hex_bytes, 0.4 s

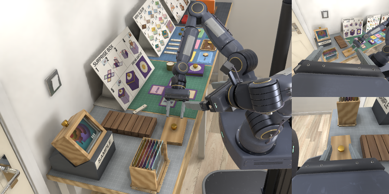R 48 984 1124, -20 61 -77, -97 0 24, 55. L 119 605 774, -57 46 68, 75 -4 66, 110. Base. Camera 1072, -5 61 79, 100 9 0

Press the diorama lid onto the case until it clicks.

7C180283B800800800807800800800800800800000800800800
